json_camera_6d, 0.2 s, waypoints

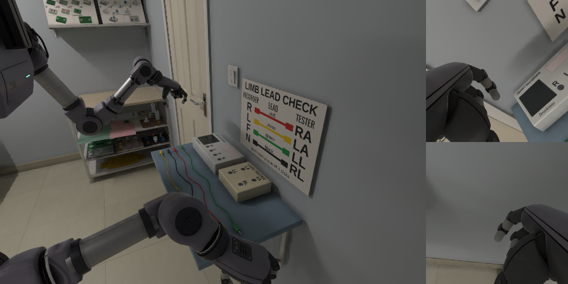R 76 290 455, 11 91 39, 99 -8 -10, 43, tips 15 5 123, 24 82 117, 5 44 74, -11 40 66, -27 37 59. L -179 -185 1069, 9 81 58, -94 27 -22, 42, tips 15 -5 122, 24 -81 117, 5 -44 74, -11 -40 66, -27 -37 60. Base. Camera 1435, -3 -89 -46
{"right": {"position": [0.076, 0.290, 0.455], "rotation": [0.063, -0.402, 0.914, 0.991, -0.079, -0.104], "gripper": 0.043, "thumb": [0.015, 0.005, 0.123], "index": [0.024, 0.082, 0.117], "middle": [0.005, 0.044, 0.074], "ring": [-0.011, 0.040, 0.066], "little": [-0.027, 0.037, 0.059]}, "left": {"position": [-0.179, -0.185, 1.069], "rotation": [0.337, 0.526, -0.781, -0.937, 0.267, -0.225], "gripper": 0.042, "thumb": [0.015, -0.005, 0.122], "index": [0.024, -0.081, 0.117], "middle": [0.005, -0.044, 0.074], "ring": [-0.011, -0.040, 0.066], "little": [-0.027, -0.037, 0.060]}, "base": [0.000, 0.000, 0.000]}

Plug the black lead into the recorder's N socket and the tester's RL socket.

{"right": {"position": [0.065, 0.278, 0.499], "rotation": [-0.167, -0.269, 0.949, 0.961, -0.260, 0.096], "gripper": 0.022, "thumb": [0.015, 0.022, 0.108], "index": [0.024, 0.073, 0.110], "middle": [0.005, 0.043, 0.075], "ring": [-0.011, 0.040, 0.066], "little": [-0.027, 0.037, 0.060]}, "left": {"position": [-0.177, -0.148, 1.088], "rotation": [0.271, 0.662, -0.699, -0.952, 0.292, -0.092], "gripper": 0.021, "thumb": [0.015, -0.022, 0.109], "index": [0.023, -0.072, 0.110], "middle": [0.005, -0.043, 0.075], "ring": [-0.011, -0.040, 0.066], "little": [-0.027, -0.037, 0.060]}, "base": [0.000, 0.000, 0.000]}
